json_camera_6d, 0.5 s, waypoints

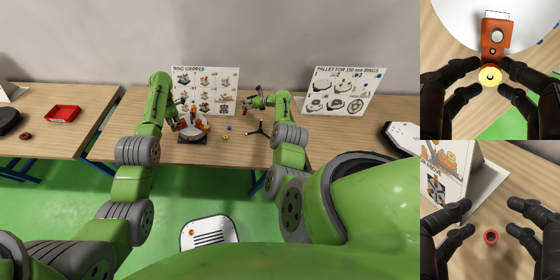R 238 -245 915, -47 -18 86, 80 -50 34, 40, tips 18 -28 147, 18 28 147, -18 28 146, -18 -28 147. L -199 -87 768, 0 56 83, 53 70 -47, 20, tips 19 18 147, 18 -19 147, -18 -17 147, -18 18 147. Base. Camera 728, 0 -56 -83
{"right": {"position": [0.238, -0.245, 0.915], "rotation": [-0.369, -0.848, -0.379, 0.799, -0.498, 0.336], "gripper": 0.040, "thumb": [0.018, -0.028, 0.147], "index": [0.018, 0.028, 0.147], "middle": [-0.018, 0.028, 0.146], "ring": [-0.018, -0.028, 0.147]}, "left": {"position": [-0.199, -0.087, 0.768], "rotation": [0.845, -0.443, 0.299, 0.534, 0.702, -0.471], "gripper": 0.020, "thumb": [0.019, 0.018, 0.147], "index": [0.018, -0.019, 0.147], "middle": [-0.018, -0.017, 0.147], "ring": [-0.018, 0.018, 0.147]}, "base": [0.000, 0.000, 0.000]}

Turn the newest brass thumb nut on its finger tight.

{"right": {"position": [0.237, -0.245, 0.915], "rotation": [-0.370, -0.848, -0.379, 0.799, -0.499, 0.336], "gripper": 0.040, "thumb": [0.018, -0.028, 0.147], "index": [0.018, 0.028, 0.147], "middle": [-0.018, 0.028, 0.146], "ring": [-0.018, -0.028, 0.147]}, "left": {"position": [-0.199, -0.087, 0.768], "rotation": [-0.106, -0.827, 0.552, 0.994, -0.086, 0.062], "gripper": 0.020, "thumb": [0.019, 0.017, 0.147], "index": [0.018, -0.017, 0.147], "middle": [-0.018, -0.017, 0.147], "ring": [-0.018, 0.018, 0.147]}, "base": [0.000, 0.000, 0.000]}
